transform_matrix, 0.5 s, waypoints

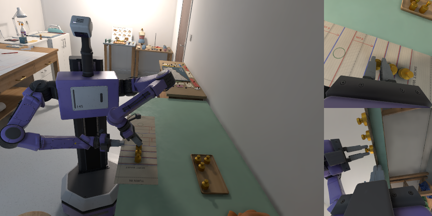R 319 150 3, 30 95 0, 1 0 -100, 0. L 389 229 50, 11 60 -79, 99 -17 0, 17. Base. Camera 1222 -43 715, -81 37 -45, 37 92 11
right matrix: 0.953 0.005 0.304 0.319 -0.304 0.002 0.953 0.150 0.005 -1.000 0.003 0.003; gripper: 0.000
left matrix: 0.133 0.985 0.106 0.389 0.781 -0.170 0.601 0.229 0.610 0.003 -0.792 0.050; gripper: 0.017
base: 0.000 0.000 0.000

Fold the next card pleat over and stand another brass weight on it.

right matrix: 0.953 -0.003 0.304 0.318 -0.304 -0.002 0.953 0.146 -0.002 -1.000 -0.003 0.002; gripper: 0.030
left matrix: 0.134 0.985 0.105 0.389 0.781 -0.170 0.601 0.229 0.610 0.002 -0.792 0.055; gripper: 0.032
